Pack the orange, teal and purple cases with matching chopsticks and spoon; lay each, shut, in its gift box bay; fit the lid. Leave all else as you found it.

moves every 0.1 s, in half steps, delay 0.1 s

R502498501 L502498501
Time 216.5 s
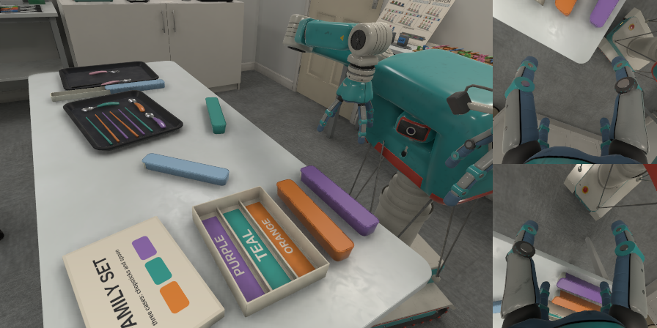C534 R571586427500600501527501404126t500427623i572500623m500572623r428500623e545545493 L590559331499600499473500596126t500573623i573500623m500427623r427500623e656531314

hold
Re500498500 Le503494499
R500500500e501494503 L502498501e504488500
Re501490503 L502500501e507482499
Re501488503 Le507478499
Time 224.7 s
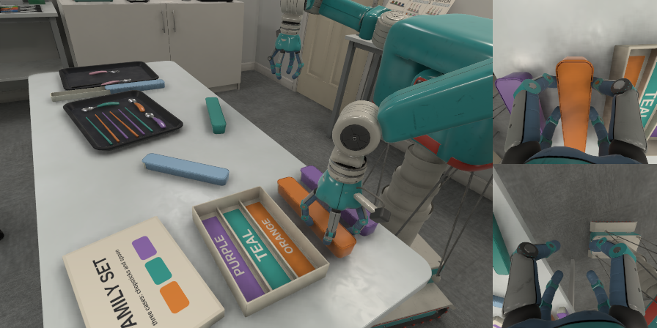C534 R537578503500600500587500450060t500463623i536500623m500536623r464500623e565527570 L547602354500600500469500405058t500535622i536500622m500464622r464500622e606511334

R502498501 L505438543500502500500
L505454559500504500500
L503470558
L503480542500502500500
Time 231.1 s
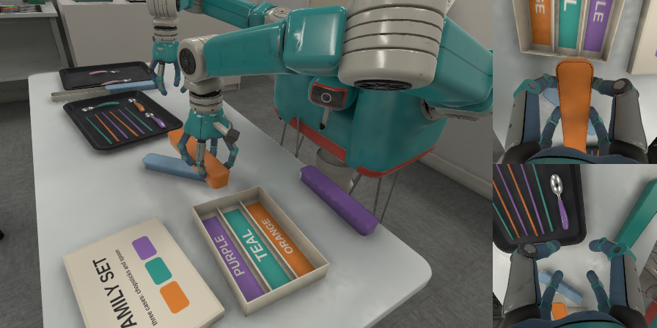C534 R452578456500600500597500477060t500463623i536500623m500536623r464500623e459527529 L485587383500600500483500401057t500535622i536500622m500464622r464500622e538515337

L473498612502506501500i469499487r531499487
L477498601500506500500i469499487r531499487
L481496580500506500500i469499487r531499487
L486498556i469499487r531499487
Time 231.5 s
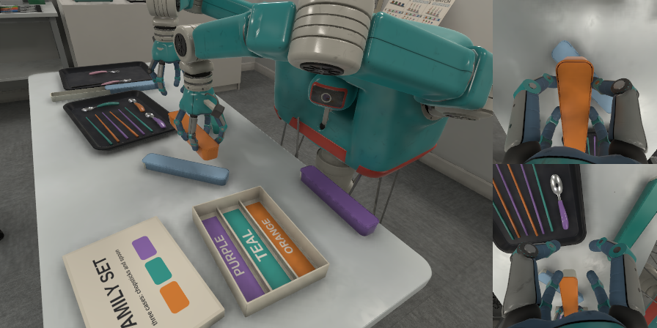C534 R452578456500600500597500477060t500463623i536500623m500536623r464500623e459527529 L478588407501600500478500402057t500535622i536500622m500464622r464500622e528518357

L491498534501502503500i469499487m501532486r531499487
L496496516i469499487m501532486r531499487
Li469499487r531499487
L502496501t500479494i469499487m501531487r531499488
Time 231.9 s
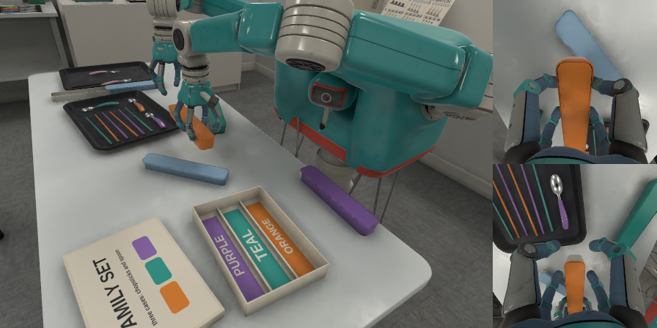C534 R452578456500600500597500477060t500463623i536500623m500536623r464500623e459528529 L476588416500600500477500403057t500535622i536500622m500465622r464500622e526520365

Li469499487m501531487r531499487
Li469499487r531499487
Li469499487m501531487r531499487
R503500499495506497500 Lt500479493i469499487m501531487r531499487
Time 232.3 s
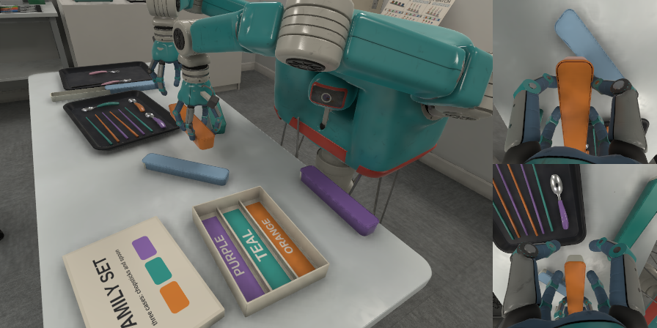C534 R452578456500600500597500477060t500463623i536500623m500536623r464500623e459528529 L476588416500600500477500403057t500535623i536500622m500465622r464500622e526519365

R504502497485518490500 Li469499487m501531487r531499487
R504506497474530480500 Li469499487m501531487r531499487
R505510496467540472500 Li469499487m501531487r531499487
R505510494466546466500 Li469499487m501531487r531498487
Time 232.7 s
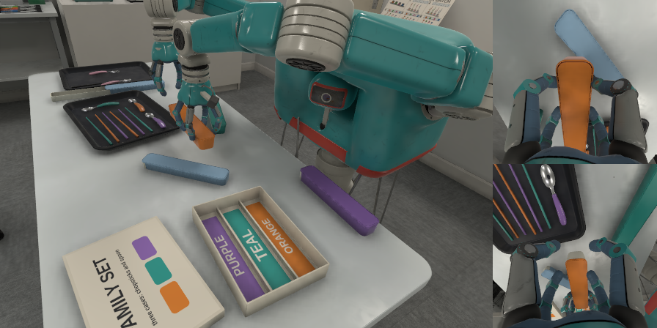C534 R453579456507599489593489465060t500463623i536500623m500536623r464500623e461528533 L476588416500600500477500403057t500535623i536500622m500465622r464500622e526519365

R506512492466546462500 Li469498487m501531486r531498487
R505512491468544458500 Li469498487m501531486r531498487
R504512493470542455500 Li469498487m501531487r531498487
R505518494475536457500 Li469498487m501531487r531498487
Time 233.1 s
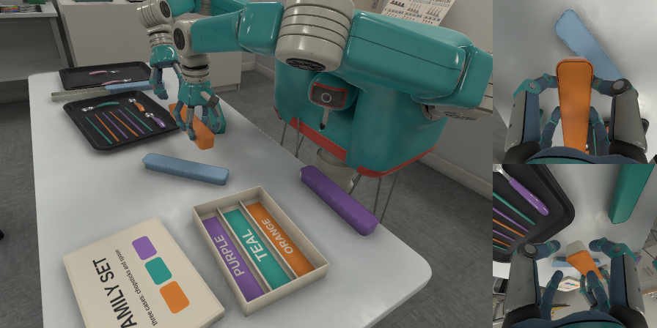C534 R454582453526587459568453443060t500463623i536500623m500536623r464500623e467531542 L476588416500600500477500403057t500535623i536500622m500465622r464500622e526519365

R507528490480528465500 Li469498487m501531487r531498487
R507534490488518476500 Li469498487m501531487r531498487
R506532492 Li469498487m501531487r531498487
R507522495 Li469498487m501531487r531498487
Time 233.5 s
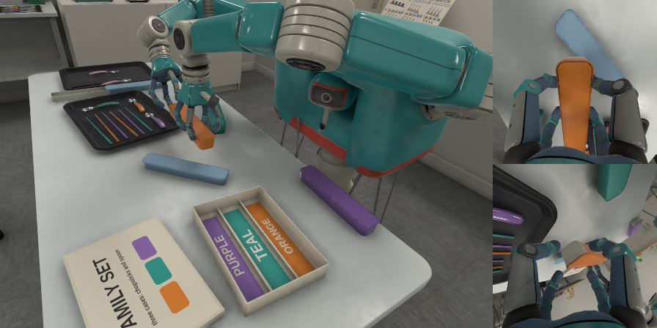C534 R456588450537571440538430440060t500463623i536500623m500536623r464500623e469535545 L476588416500600500477500403057t500535623i536500622m500465622r464500622e526519365

R505510498 Li469498487m501531487r531498487
R503502499 Li469498487m501531487r531498487
R500498500500500500500 Li469498487m501531487r531498487
Li469498487m501531487r531498487
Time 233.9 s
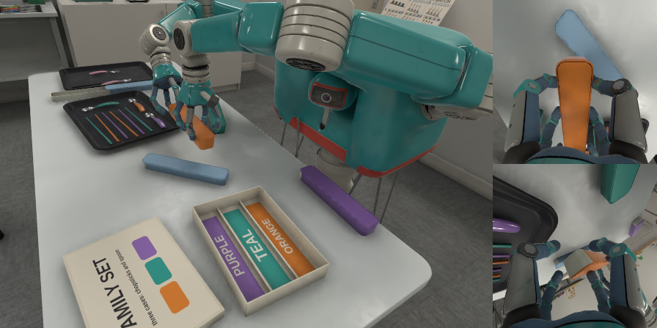C534 R456592450537571440538430440060t500463623i536500623m500536623r464500623e468537545 L476588416500600500477500403057t500535623i536500622m500465622r464500622e526519365

R502496501 Li469498487m501531487r531498487
Li469498487m501531487r531498487
Ri493500502r507500502 Li469498487m501531487r531498487
Li469498487m501531487r531498487
Ri488500498r512500498 Li469498487m501531487r531498487
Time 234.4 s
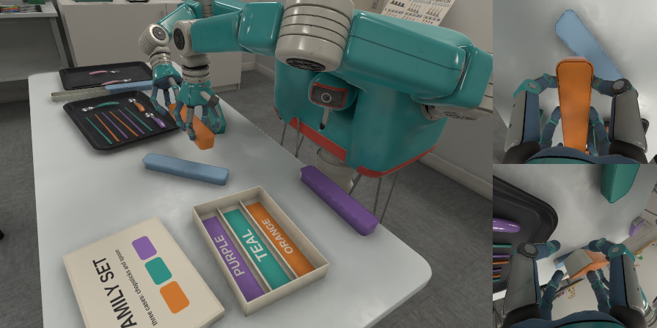C534 R456591449537571440537429440060t500463623i534500624m500536623r466500624e468537545 L476588416500600500477500403057t500535623i536500622m500465622r464500622e526519365

Ri486500496r514500496 Li469498487m501531487r531498487
Ri486500496r514500496 Li469498487m501531487r531498487
Ri489500497r511500497 Li469498487m501531487r531498487
Ri488500497r512500497 Li469498487m501531487r531498487
Ri488500496r512500496 Li469498487m501531487r531498487
